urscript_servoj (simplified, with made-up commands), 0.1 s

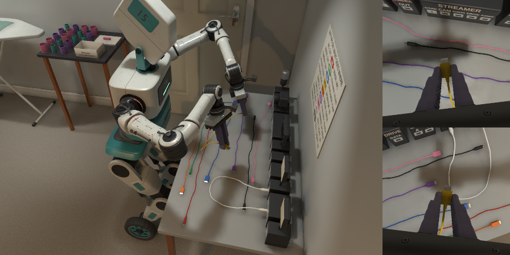R joints 103 38 -88 114 -93 99 -78, 450 -163 191, 25 -14 -96, -45 -89 1, 19. L joints 114 30 -112 103 -89 75 -92, 513 140 142, 28 8 -96, 29 -96 0, 19. Torso joints 285. Base. Camera 535 -1110 1159, -18 72 -68, 98 22 -2
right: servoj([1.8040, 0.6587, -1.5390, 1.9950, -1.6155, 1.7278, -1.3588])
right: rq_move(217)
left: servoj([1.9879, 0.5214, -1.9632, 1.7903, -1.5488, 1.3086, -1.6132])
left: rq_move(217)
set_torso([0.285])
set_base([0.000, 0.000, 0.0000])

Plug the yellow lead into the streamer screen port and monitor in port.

right: servoj([1.7752, 0.5988, -1.5667, 1.9261, -1.6710, 1.6507, -1.4990])
right: rq_move(255)
left: servoj([1.8967, 0.4962, -1.9753, 1.6586, -1.5990, 1.2192, -1.8229])
left: rq_move(255)
set_base([0.000, 0.000, -0.0001])
